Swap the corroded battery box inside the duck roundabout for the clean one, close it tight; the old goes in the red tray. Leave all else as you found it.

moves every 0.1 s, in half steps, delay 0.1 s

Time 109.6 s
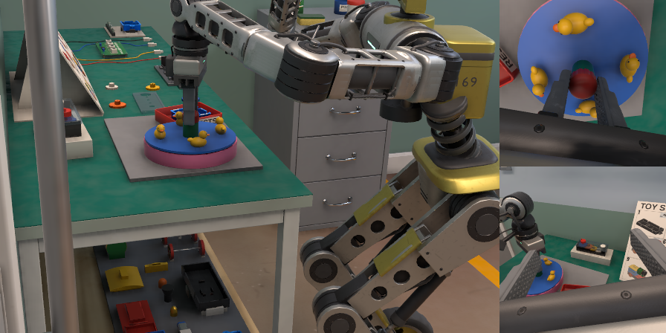C522 R490555646427507432433478571110e530609726 L479612579500600500494500400030e528573529

hold
hold
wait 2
L500488500500504500500
L500472500500506500500
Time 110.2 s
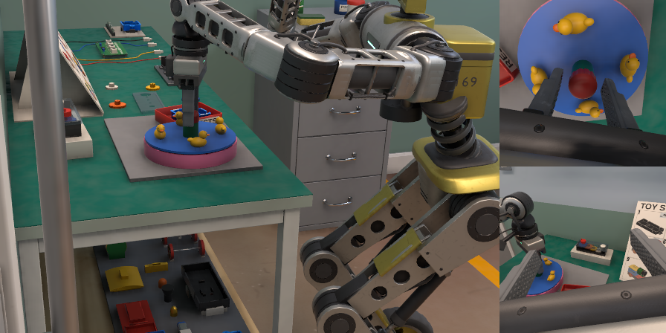C522 R490555646427507432433478571110e530609726 L479612579500600500493500400048e528573529

L502448500500500502500e503464506
L504428500500494504540e512442503
L512426501503480512540e523444490
L520442500504466524540
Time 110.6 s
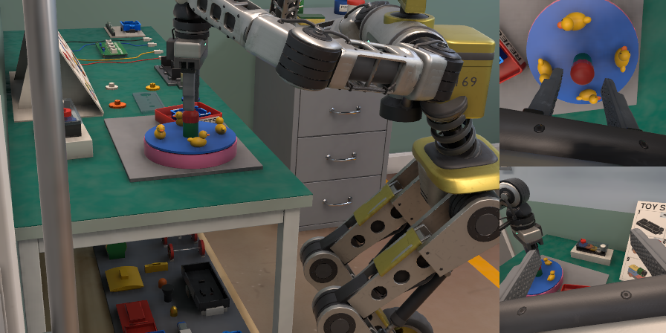C522 R490555646427507432433478571110e530609726 L480600579497600500495500400066e531563529

L528456497507454532529
L530460497511450533500
L530462497515450533500
L530462497519450534500
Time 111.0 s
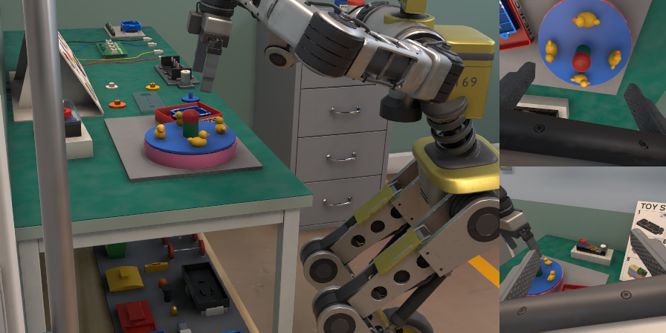C522 R490555646427507432433478571110e530609726 L486590579474597502527509404110e539560521

L528464497521454532500
L526468498521460528500
L520476498518470520500
L514482499513480513500
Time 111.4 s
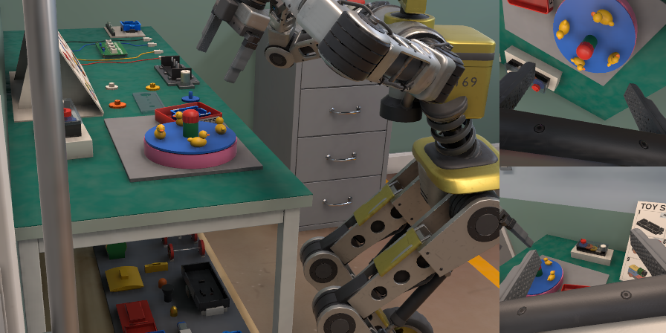C522 R490555646427507432433478571110e530609726 L491583579452588504551531420110e546559514

L508490499507488507500
hold
L500500500
hold
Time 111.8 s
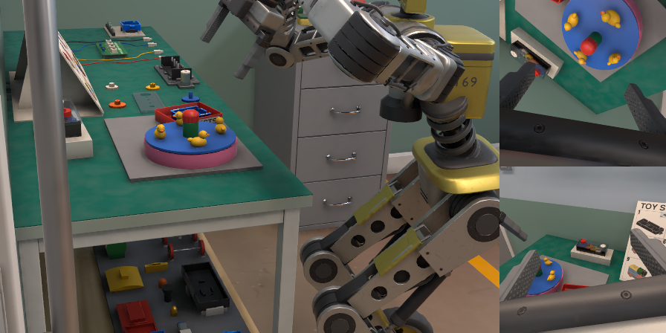C522 R490555646427507432433478571110e530609726 L493581578448585504555537425110e547559514

hold
hold
hold
hold
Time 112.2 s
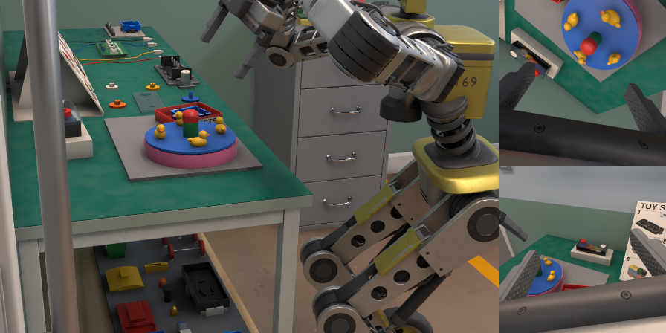C522 R490555646427507432433478571110e530609726 L493581578448585504555537425110e547559514

hold
hold
hold
hold
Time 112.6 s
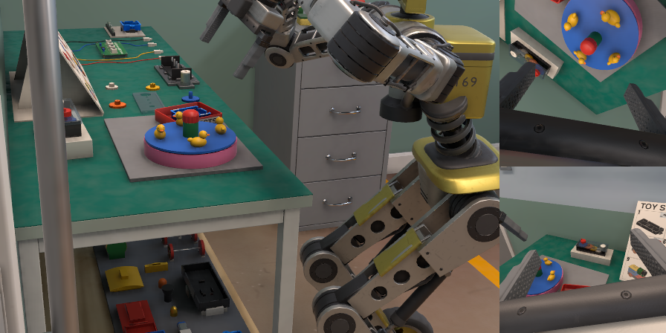C522 R490555646427507432433478571110e530609726 L493581578448585504555537425110e547559514

done
